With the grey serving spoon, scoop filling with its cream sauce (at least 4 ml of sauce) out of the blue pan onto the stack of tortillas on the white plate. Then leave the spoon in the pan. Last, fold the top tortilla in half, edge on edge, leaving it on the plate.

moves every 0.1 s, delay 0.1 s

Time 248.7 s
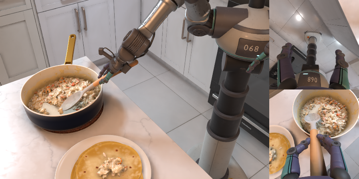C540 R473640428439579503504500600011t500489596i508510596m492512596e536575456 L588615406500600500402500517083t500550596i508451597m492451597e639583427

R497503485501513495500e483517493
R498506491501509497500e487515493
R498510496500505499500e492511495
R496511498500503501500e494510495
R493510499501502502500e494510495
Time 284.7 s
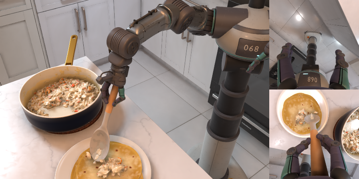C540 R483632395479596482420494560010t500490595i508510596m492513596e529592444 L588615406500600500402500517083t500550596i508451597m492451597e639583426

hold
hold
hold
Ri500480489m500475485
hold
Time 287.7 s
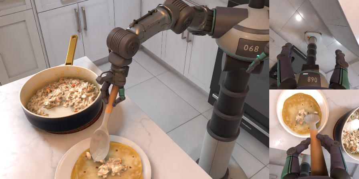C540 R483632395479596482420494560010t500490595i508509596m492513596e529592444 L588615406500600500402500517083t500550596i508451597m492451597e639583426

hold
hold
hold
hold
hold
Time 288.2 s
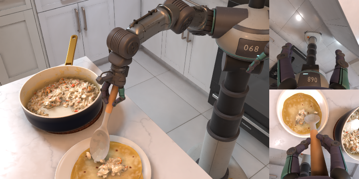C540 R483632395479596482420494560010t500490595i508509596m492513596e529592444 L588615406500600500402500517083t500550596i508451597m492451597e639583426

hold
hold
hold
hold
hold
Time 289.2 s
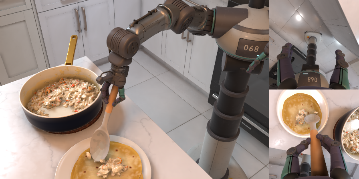C540 R483632395479596482420494560010t500490595i508509596m492513596e529592444 L588615406500600500402500517083t500550596i508451597m492451597e639583426

hold
hold
hold
hold
hold
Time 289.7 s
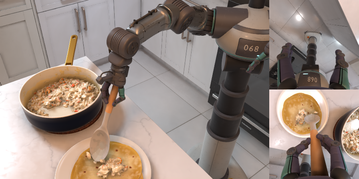C540 R483632395479596482420494560010t500490595i508509596m492513596e529592444 L588615406500600500402500517083t500550596i508451597m492451597e639583426

hold
hold
hold
hold
hold
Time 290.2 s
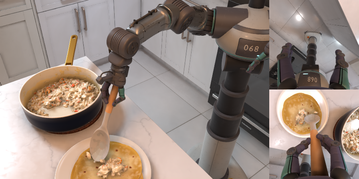C540 R483632395479596482420494560010t500490595i508509596m492513596e529592444 L588615406500600500402500517083t500550596i508451597m492451597e639583426

hold
hold
hold
hold
hold
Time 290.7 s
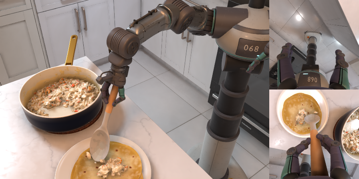C540 R483632395479596482420494560010t500490595i508509596m492513596e529592444 L588615406500600500402500517083t500550596i508451597m492451597e639583426

hold
hold
hold
hold
hold
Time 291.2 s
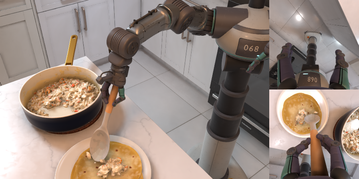C540 R483632395479596482420494560010t500490595i508509596m492513596e529592444 L588615406500600500402500517083t500550596i508451597m492451597e639583426

hold
hold
hold
hold
hold
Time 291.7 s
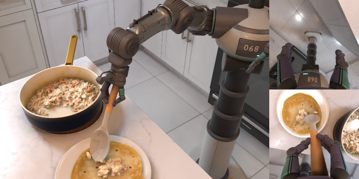C540 R483632395479596482420494560010t500490595i508509596m492513596e529592444 L588615406500600500402500517083t500550596i508451597m492451597e639583426

hold
hold
hold
hold
Rt500524486i500480488
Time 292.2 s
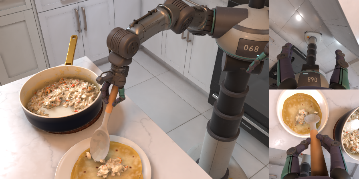C540 R483632395479596482420494560010t500490595i508509596m492513596e529592444 L588615406500600500402500517083t500550596i508451597m492451597e639583426

hold
hold
hold
hold
hold
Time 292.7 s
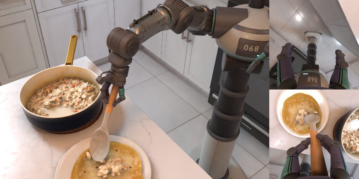C540 R483632395479596482420494560010t500490596i508509596m492513596e529592444 L588615406500600500402500517083t500550596i508451597m492451597e639583426

hold
hold
hold
hold
hold
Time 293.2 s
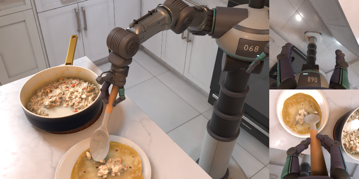C540 R483632395479596482420494560010t500490596i508509596m492513596e529592444 L588615406500600500402500517083t500550596i508451597m492451597e639583426

hold
hold
hold
hold
hold
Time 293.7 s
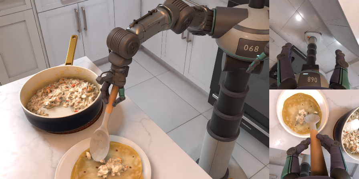C540 R483632395479596482420494560010t500490596i508509596m492513596e529592444 L588615406500600500402500517083t500550596i508451597m492451597e639583426

hold
hold
hold
hold
hold
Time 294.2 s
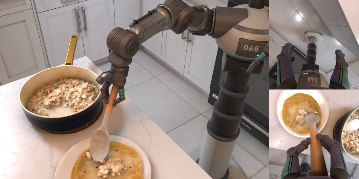C540 R483632395479596482420494560010t500490596i508509596m492513596e529592444 L588615406500600500402500517083t500550596i508451597m492451597e639583426

hold
hold
hold
hold
hold
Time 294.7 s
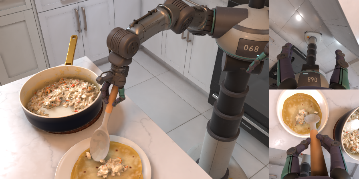C540 R483632395479596482420494560010t500490596i508509596m492513596e529592444 L588615406500600500402500517083t500550596i508451597m492451597e639583426

hold
hold
hold
hold
hold
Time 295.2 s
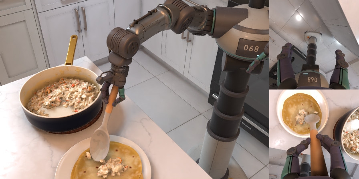C540 R483632395479596482420494560010t500490596i508509596m492513596e529592444 L588615406500600500402500517083t500550596i508451597m492451597e639583426

hold
hold
hold
hold
hold
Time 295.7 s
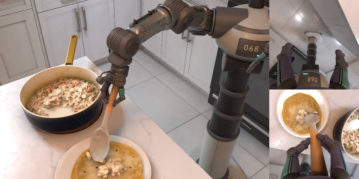C540 R483632395479596482420494560010t500490596i508509596m492513596e529592444 L588615406500600500402500517083t500550596i508451597m492451597e639583426

hold
hold
hold
hold
hold
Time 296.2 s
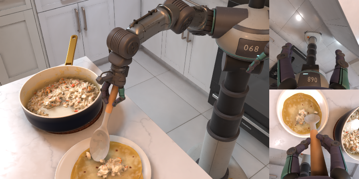C540 R483632395479596482420494560010t500490596i508509596m492513596e529592444 L588615406500600500402500517083t500550596i508451597m492451597e639583426

hold
hold
hold
hold
hold
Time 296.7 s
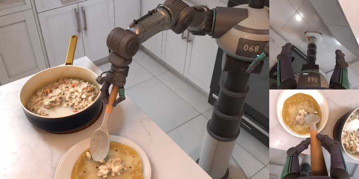C540 R483632395479596482420494560010t500490596i508509596m492513596e529592444 L588615406500600500402500517083t500550596i508451597m492451597e639583426

hold
hold
hold
hold
hold
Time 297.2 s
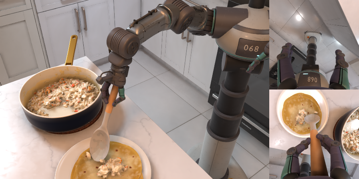C540 R483632395479596482420494560010t500490596i508509596m492513596e529592444 L588615406500600500402500517083t500550596i508451597m492451597e639583426

hold
hold
hold
hold
hold
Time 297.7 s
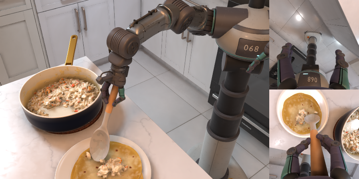C540 R483632395479596482420494560010t500490596i508509596m492513596e529592444 L588615406500600500402500517083t500550596i508451597m492451597e639583426

hold
hold
hold
hold
hold
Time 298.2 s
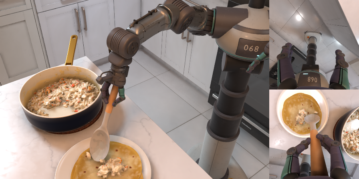C540 R483632395479596482420494560010t500490596i508509596m492513596e529592444 L588615406500600500402500517083t500550596i508451597m492451597e639583426

hold
hold
hold
hold
hold
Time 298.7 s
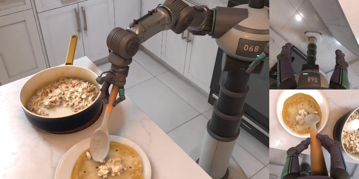C540 R483632395479596482420494560010t500490596i508509596m492513596e529592444 L588615406500600500402500517083t500550596i508451597m492451597e639583426

hold
hold
hold
hold
hold
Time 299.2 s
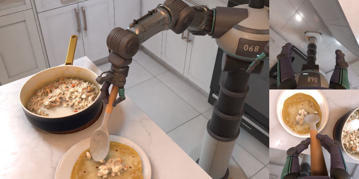C540 R483632395479596482420494560010t500490596i508509596m492513596e529592444 L588615406500600500402500517083t500550596i508451597m492451597e639583426

hold
hold
hold
hold
hold
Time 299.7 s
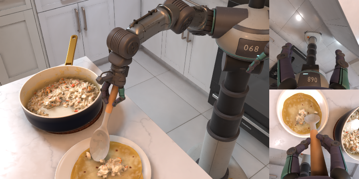C540 R483632395479596482420494560010t500490596i508509596m492513596e529592444 L588615406500600500402500517083t500550596i508451597m492451597e639583426

hold
hold
hold
hold
hold
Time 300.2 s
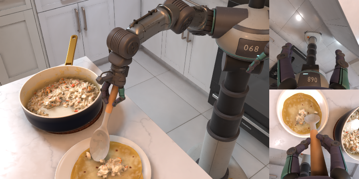C540 R483632395479596482420494560010t500490596i508509596m492513596e529592444 L588615406500600500402500517083t500550596i508451597m492451597e639583426

hold
hold
R501498503499501501500
R503496506496502502500
R506494511493503505500
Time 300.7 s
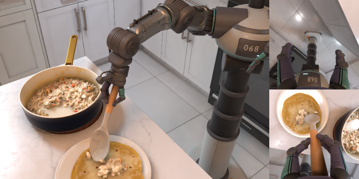C540 R483631396479596482421494561010t500490596i508509596m492513596e530591445 L588615406500600500402500517083t500550596i508451597m492451597e639583426

R508492517490504508500
R509491521489505509500
R508491524489507509500
R504492526490510509500
R500493528492512508500
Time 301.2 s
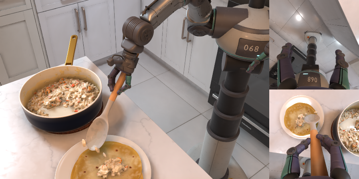C540 R487627404464587467427495568010t500490596i508509596m492513596e542574454 L588615406500600500402500517083t500550596i508451597m492451597e639583426

R496493529493513508500
R493494529494514507500
R490495531495515505500
R488497533497516504500
R485500536499515502500
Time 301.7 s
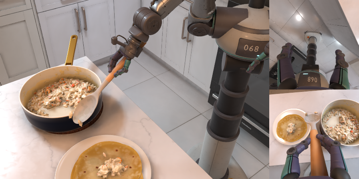C540 R483624420444577468447497585010t500490596i508509596m492513596e550568461 L588615406500600500402500517083t500550596i508451597m492451597e639583426

R483504538500514500500
R484511534501511499500
R486516528501507497500
R489519520502504496500
R492520513502502495500
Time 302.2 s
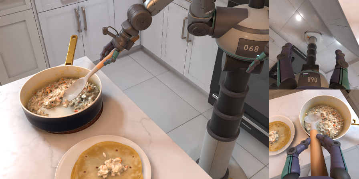C540 R475628439439577482468497595010t500490596i508509596m492513596e547567463 L588615406500600500402500517083t500550596i508451597m492451597e639583426

R494515508
R497509505501500498500
R499504503
R500501501
hold
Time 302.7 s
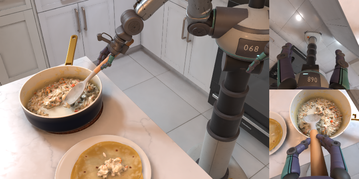C540 R472635443443581485469496595010t500490596i508509596m492513596e540568463 L588615406500600500402500517083t500550596i508451597m492451597e639583426

hold
hold
hold
hold
hold
